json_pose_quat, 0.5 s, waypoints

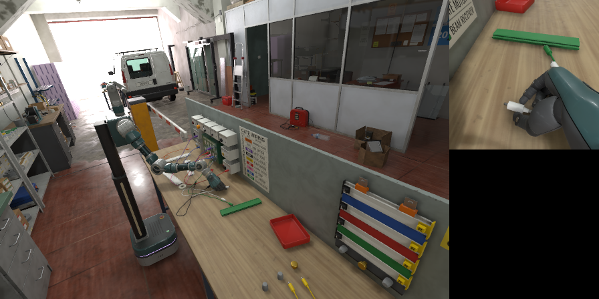R 529 -640 874, 58 -10 -81, -21 -98 -3, 6, tips 16 31 124, 16 62 125, 7 43 73, -10 40 65, -21 39 59. Base. Camera 12 -1770 1763, 39 81 -44, 87 -48 -11
{"arm": {"position": [0.529, -0.640, 0.874], "rotation": [0.020, 0.945, -0.107, 0.307], "gripper": 0.006, "thumb": [0.016, 0.031, 0.124], "index": [0.016, 0.062, 0.125], "middle": [0.007, 0.043, 0.073], "ring": [-0.010, 0.040, 0.065], "little": [-0.021, 0.039, 0.059]}, "base": [0.000, 0.000, 0.000]}

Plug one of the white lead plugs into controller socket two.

{"arm": {"position": [0.530, -0.640, 0.872], "rotation": [0.020, 0.946, -0.107, 0.306], "thumb": [0.015, 0.035, 0.124], "index": [0.015, 0.066, 0.125], "middle": [0.007, 0.043, 0.074], "ring": [-0.010, 0.040, 0.066], "little": [-0.021, 0.040, 0.059]}}
